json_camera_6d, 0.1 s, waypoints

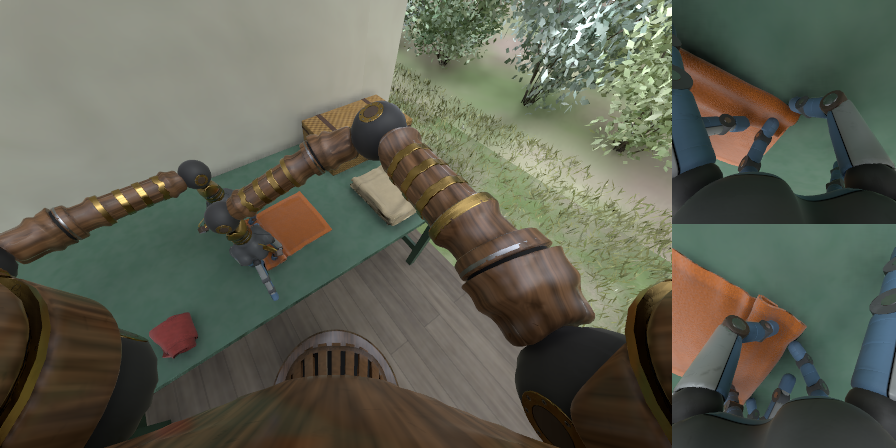R -246 127 795, 12 51 85, -92 39 -10, 28, tips 0 -24 179, 146 0 158, 0 24 179, -145 0 159. L -361 0 878, 14 50 85, -91 41 -8, 29, tips 0 24 178, 146 0 157, 0 -25 178, -146 0 158. Base. Head 0 56. Camera 1553, 0 -56 -83
{"right": {"position": [-0.246, 0.127, 0.795], "rotation": [0.384, 0.770, -0.510, -0.915, 0.390, -0.101], "gripper": 0.028, "thumb": [0.000, -0.024, 0.179], "index": [0.146, 0.000, 0.158], "middle": [0.000, 0.024, 0.179], "ring": [-0.145, 0.000, 0.159]}, "left": {"position": [-0.361, 0.000, 0.878], "rotation": [0.387, 0.766, -0.514, -0.910, 0.405, -0.083], "gripper": 0.029, "thumb": [0.000, 0.024, 0.178], "index": [0.146, 0.000, 0.157], "middle": [0.000, -0.025, 0.178], "ring": [-0.146, 0.000, 0.158]}, "base": [0.000, 0.000, 0.000], "head": [0.005, 0.979]}

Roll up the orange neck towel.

{"right": {"position": [-0.242, 0.127, 0.796], "rotation": [0.384, 0.769, -0.511, -0.915, 0.393, -0.097], "gripper": 0.020, "thumb": [0.000, -0.019, 0.179], "index": [0.146, 0.000, 0.158], "middle": [0.000, 0.020, 0.179], "ring": [-0.147, 0.000, 0.157]}, "left": {"position": [-0.359, 0.002, 0.880], "rotation": [0.387, 0.764, -0.516, -0.906, 0.420, -0.059], "gripper": 0.023, "thumb": [0.000, 0.021, 0.179], "index": [0.146, 0.000, 0.158], "middle": [0.000, -0.021, 0.179], "ring": [-0.146, 0.000, 0.157]}, "base": [0.000, 0.000, 0.000], "head": [0.009, 0.979]}
